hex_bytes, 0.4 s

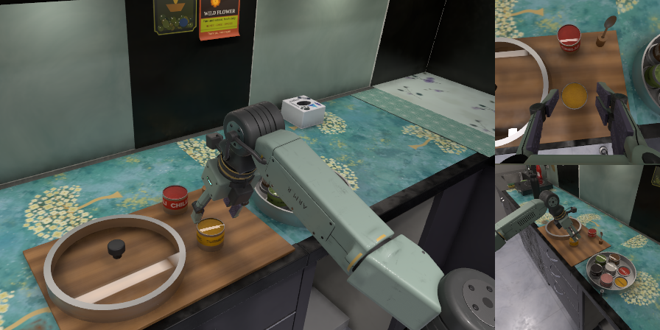R -25 509 675, -23 90 37, 85 -1 53, 64. Camera 1440, 4 51 86, 100 -7 0

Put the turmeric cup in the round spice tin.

7F37C081B80080080077D
